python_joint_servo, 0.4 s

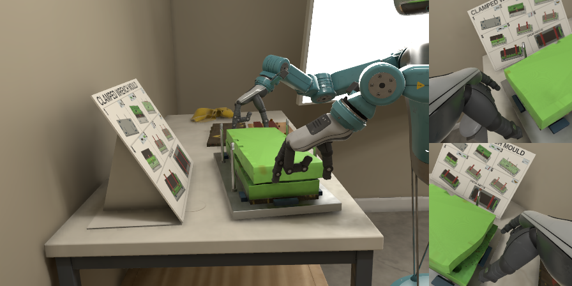R joints 85 19 -55 82 52 -73 49, 669 -33 895, -5 34 -94, 99 15 0, 60, tips 16 -4 125, 15 98 126, 6 44 74. L joints 103 81 -87 97 90 -50 31, 581 426 891, 6 -33 -94, -99 -15 -1, 59, tips 16 4 125, 15 -98 126, 6 -44 75. Torso joints 167. Base. Camera 693 1139 1136, 7 -97 -24, -100 -6 -5
right.servo_j([1.481, 0.333, -0.964, 1.426, 0.914, -1.276, 0.856])
right.gripper.move(0.060)
right.move_thumb(0.016, -0.004, 0.125)
right.move_index(0.015, 0.098, 0.126)
right.move_middle(0.006, 0.044, 0.074)
left.servo_j([1.803, 1.421, -1.512, 1.686, 1.567, -0.866, 0.535])
left.gripper.move(0.059)
left.move_thumb(0.016, 0.004, 0.125)
left.move_index(0.015, -0.098, 0.126)
left.move_middle(0.006, -0.044, 0.075)
torso.move(0.167)
base.move(0.000, 0.000, 0.000)

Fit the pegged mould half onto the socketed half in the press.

right.move_index(0.016, 0.097, 0.126)
right.move_middle(0.007, 0.044, 0.073)
left.servo_j([1.771, 1.664, -1.489, 2.012, 1.517, -0.855, 0.634])
left.move_thumb(0.015, 0.003, 0.125)
left.move_index(0.015, -0.097, 0.126)
